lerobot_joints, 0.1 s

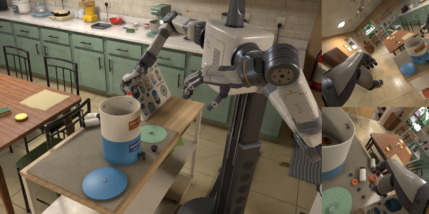R joints 88 86 -122 128 25 -54 86, 419 -380 1067, 0 0 -100, 96 -28 0, 30, tips 15 25 124, 24 70 125, 6 69 125, -10 42 57, -21 42 52. L joints -3 70 53 108 115 -88 -24, 394 429 1432, 30 -28 -91, -66 63 -41, 50, tips 15 -14 125, 21 -79 125, 4 -79 125, -13 -80 121, -27 -82 110. Torso joints 922. Base. Camera 707 1023 1776, -28 -83 -49, -95 31 3
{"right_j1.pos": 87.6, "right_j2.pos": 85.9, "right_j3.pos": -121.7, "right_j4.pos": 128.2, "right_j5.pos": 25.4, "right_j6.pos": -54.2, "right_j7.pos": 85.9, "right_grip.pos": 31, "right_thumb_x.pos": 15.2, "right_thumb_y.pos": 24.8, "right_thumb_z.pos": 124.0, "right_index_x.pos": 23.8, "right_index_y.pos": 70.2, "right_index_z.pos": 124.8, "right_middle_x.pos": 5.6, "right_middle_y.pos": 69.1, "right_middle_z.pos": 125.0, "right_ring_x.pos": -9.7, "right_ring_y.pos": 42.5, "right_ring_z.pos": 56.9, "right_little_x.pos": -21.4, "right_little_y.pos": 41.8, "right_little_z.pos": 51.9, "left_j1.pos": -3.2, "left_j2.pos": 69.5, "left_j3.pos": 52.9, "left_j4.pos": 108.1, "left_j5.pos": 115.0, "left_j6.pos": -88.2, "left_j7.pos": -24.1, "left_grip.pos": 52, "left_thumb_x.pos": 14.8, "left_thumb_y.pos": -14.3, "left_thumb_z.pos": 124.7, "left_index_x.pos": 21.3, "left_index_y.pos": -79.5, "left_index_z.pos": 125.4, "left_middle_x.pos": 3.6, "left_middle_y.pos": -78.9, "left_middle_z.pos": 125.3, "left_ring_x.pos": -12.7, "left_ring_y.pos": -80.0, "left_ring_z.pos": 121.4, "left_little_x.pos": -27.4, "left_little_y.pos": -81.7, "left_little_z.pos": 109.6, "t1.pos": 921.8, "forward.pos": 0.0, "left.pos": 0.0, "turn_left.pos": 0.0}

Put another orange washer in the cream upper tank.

{"right_j1.pos": 90.2, "right_j2.pos": 89.9, "right_j3.pos": -118.6, "right_j4.pos": 130.5, "right_j5.pos": 35.3, "right_j6.pos": -46.3, "right_j7.pos": 63.5, "right_grip.pos": 15, "right_thumb_x.pos": 16.2, "right_thumb_y.pos": 35.5, "right_thumb_z.pos": 122.0, "right_index_x.pos": 22.9, "right_index_y.pos": 64.4, "right_index_z.pos": 123.8, "right_middle_x.pos": 5.6, "right_middle_y.pos": 64.3, "right_middle_z.pos": 123.9, "right_ring_x.pos": -10.7, "right_ring_y.pos": 43.6, "right_ring_z.pos": 56.2, "right_little_x.pos": -21.1, "right_little_y.pos": 41.9, "right_little_z.pos": 51.9, "left_j1.pos": -3.2, "left_j2.pos": 69.6, "left_j3.pos": 52.8, "left_j4.pos": 108.1, "left_j5.pos": 115.0, "left_j6.pos": -88.2, "left_j7.pos": -24.1, "left_grip.pos": 52, "left_thumb_x.pos": 14.7, "left_thumb_y.pos": -14.4, "left_thumb_z.pos": 124.7, "left_index_x.pos": 21.3, "left_index_y.pos": -79.4, "left_index_z.pos": 125.4, "left_middle_x.pos": 3.7, "left_middle_y.pos": -78.6, "left_middle_z.pos": 125.3, "left_ring_x.pos": -12.6, "left_ring_y.pos": -80.0, "left_ring_z.pos": 121.6, "left_little_x.pos": -27.5, "left_little_y.pos": -81.8, "left_little_z.pos": 109.5, "t1.pos": 921.7, "forward.pos": -0.1, "left.pos": -0.1, "turn_left.pos": 0.0}
